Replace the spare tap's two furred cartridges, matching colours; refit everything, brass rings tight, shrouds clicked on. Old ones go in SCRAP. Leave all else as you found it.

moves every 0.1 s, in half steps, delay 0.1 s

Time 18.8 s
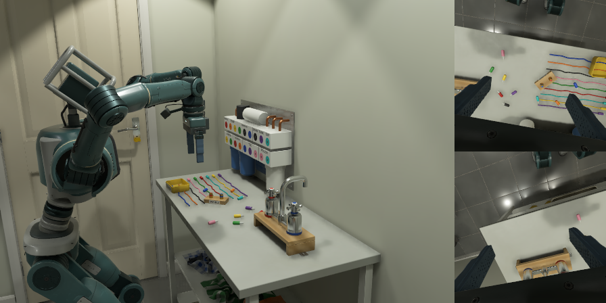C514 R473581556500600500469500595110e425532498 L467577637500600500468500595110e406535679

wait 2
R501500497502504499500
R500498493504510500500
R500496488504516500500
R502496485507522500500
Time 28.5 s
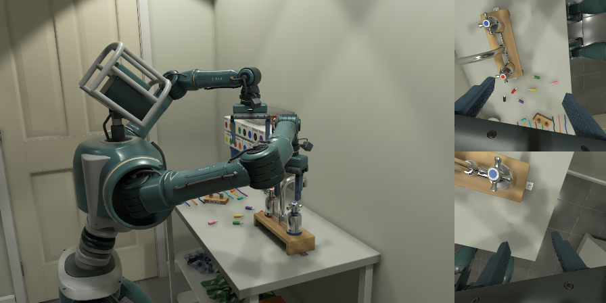C514 R543608534500600501573500431057e519563463 L519577582500600500400500494096e452529615

R500500500500566500500 L500500500500386500465e486478473
R501500502500568500500 L500500500500384500500e490486480
R500498500500568500500e496486500 L500500500500384500500e497496495
R500500500500568500500 L500500500500384500500e501502502
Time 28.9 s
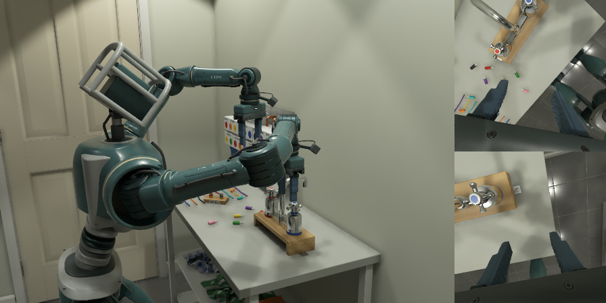C514 R543608534500600500532500405057e519562463 L519577581500600500437500422060e449525610

R500500500500568500500 L501500502500386500500e501500502
R500500500500568500500 L500500500500386500500e500500500
R500500500500568500500 L500500500500386500500e499500498
R500500504500564500500 L502502503500390500500e503502501
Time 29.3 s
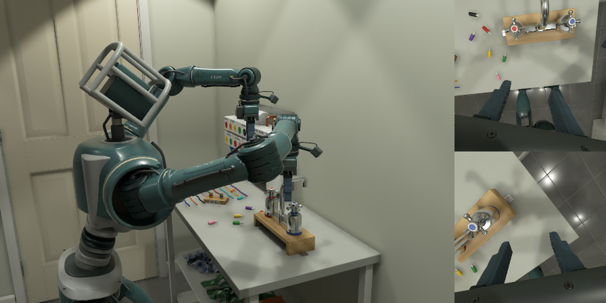C514 R543608534500600500483500401057e518559463 L519577582500600500515500401056e449525611

R506502525500540500500 L516516518500420500500
R512506549 L532536537500450500500e525526517
R517518572 L541562547500464500500e534540528
R518524583 L540580546500464500500e538552538
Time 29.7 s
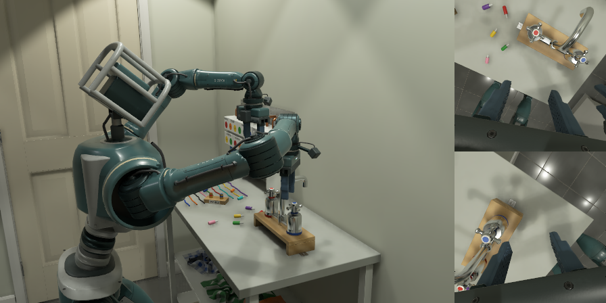C514 R544609541500600500460500408057e519558469 L523582586500600500562500422056e451527612

R520530584 L535590542500464500500
R520534582 L532594537500464500500e531550528
R517532569 L531594535500462500500e532550525
R512524554 L529594531500464500500e529556524
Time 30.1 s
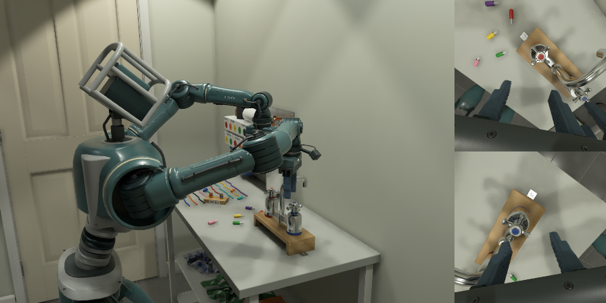C514 R548615558499600500460500408057e521561487 L530601595500600500581500441056e459538619

R506514529 L524582527500468500500e525552522
L520566521500474500500e520542513
L512536511
L504514502502496499500
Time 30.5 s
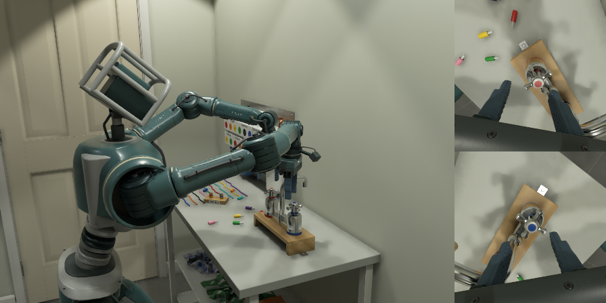C514 R550618564499600500460500408057e521563494 L535617600499600500591500460056e464548623

L500500500
hold
hold
hold
R509514492 L509518492
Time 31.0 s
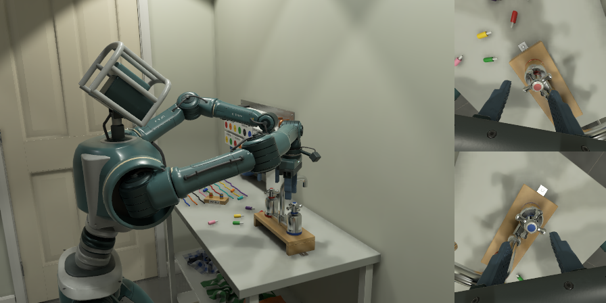C514 R550618563500600500460500408057e521563494 L535618600500600500592500460056e465549623

R517532485500500500495 L518536487500500500496
R517546485 L517550489
R507550493 L508550495
R499544498 L502546499
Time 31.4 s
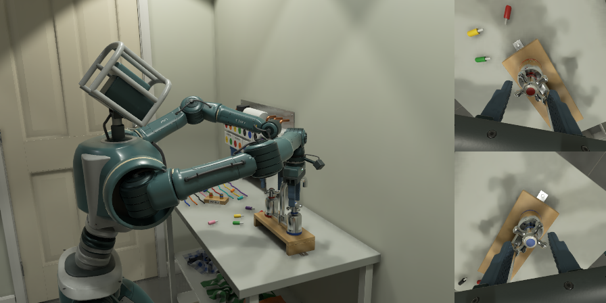C514 R552625561499600500460500408052e522566493 L538625598500600500592500460052e468553621

R500538500 L500538500
R502522499 L500524500e503516508
hold
hold
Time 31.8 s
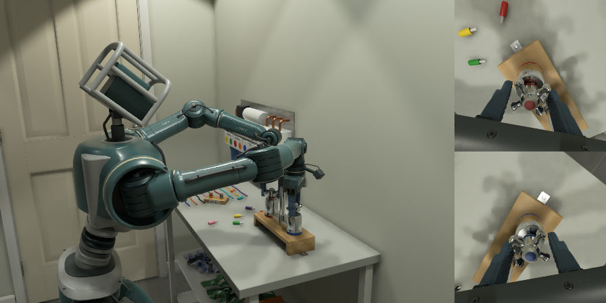C514 R552631561499600500460500408052e522570492 L538632598500600500592500460052e469557621

R500500500499500498460 L500498500500500500460
R500500500500500500460 L500498500500500500460
R500500500500500500460 L500500500500500500460
R500500500500500500460 L500500500500500500460
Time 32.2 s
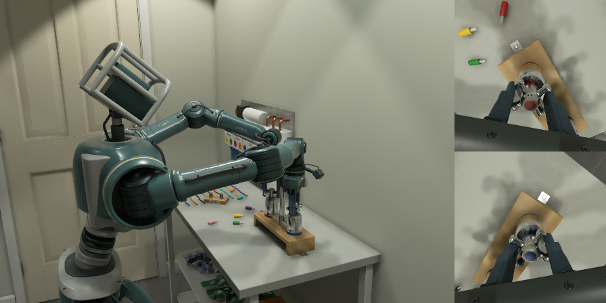C514 R552631561500600500460500408040e522570492 L538632598500600500592500460041e469557622

hold
hold
R500494500 L500496500
R500470500 L500470500
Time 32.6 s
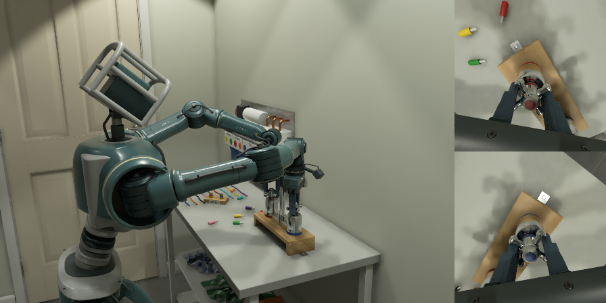C514 R552631561500600500460500408034e522570492 L538632598500600500592500460034e469557622

R500446496500502500500 L495444496
R493450469500506500500 L471448480
R485478438500510500500 L447472460
R483516419500514500500 L432504448
